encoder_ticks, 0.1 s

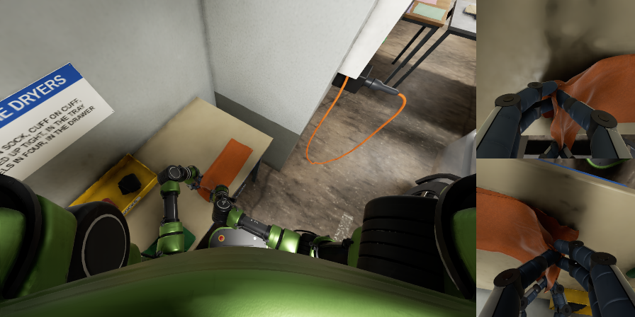R joints -65 -9 93 -51 -61 -74, 336 125 898, 24 37 -90, -95 29 -13, 0, tips 0 -5 145, 12 7 147, -12 6 147. L joints 13 -15 103 38 -69 120, 394 219 894, -5 -8 -100, 76 -65 1, 0, tips 0 5 145, 12 -6 147, -12 -6 145. Torso joints 798. Base. Head 0 63. Camera 95 1 1784, 45 0 -89, 0 -100 0
1313,1945,3103,1471,1358,1206,0,0,-5,145,12,7,147,-12,6,147,2194,1875,3216,2475,1265,3416,0,0,5,145,12,-6,147,-12,-6,145,798,0,0,2048,2048,2765

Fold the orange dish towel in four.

1290,1951,3074,1457,1355,1242,0,0,18,132,12,-13,137,-12,-14,137,2208,1863,3194,2482,1287,3375,0,0,-19,131,12,13,137,-12,10,137,798,0,0,2048,2049,2764
